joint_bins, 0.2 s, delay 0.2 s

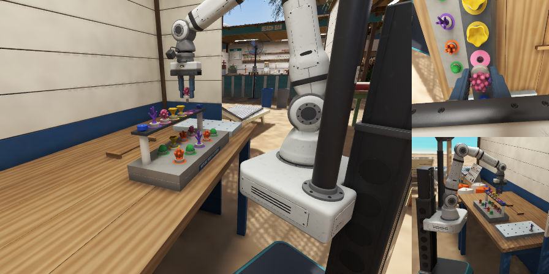R joints -29 7 110 0 63 89, 437 208 224, 0 0 -100, 87 50 0, 31. Torso joints 419. Base. Camera -263 633 314, 77 -56 -31, -59 -80 -2

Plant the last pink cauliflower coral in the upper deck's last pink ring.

128 132 134 128 118 128 65 128 128 128 128
